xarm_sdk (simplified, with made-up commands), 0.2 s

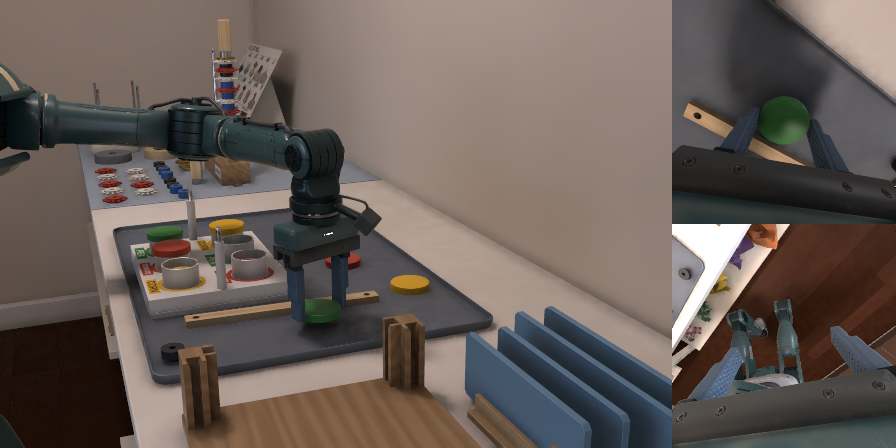R 269 -175 296, -1 0 -100, 0 -100 0, 110. L 559 223 35, 0 0 -100, -58 -82 0, 59. Base. Camera 860 -733 448, -26 92 -29, 96 27 -2
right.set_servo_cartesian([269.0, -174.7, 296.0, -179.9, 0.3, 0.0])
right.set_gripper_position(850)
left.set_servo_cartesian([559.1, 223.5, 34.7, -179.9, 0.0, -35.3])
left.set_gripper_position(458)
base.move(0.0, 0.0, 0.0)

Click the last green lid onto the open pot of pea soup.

right.set_servo_cartesian([268.8, -174.6, 296.0, -179.9, 0.3, 0.0])
left.set_servo_cartesian([536.3, 245.3, 67.7, -180.0, 0.1, -35.3])
left.set_gripper_position(393)
base.move(-0.2, -0.1, 0.0)
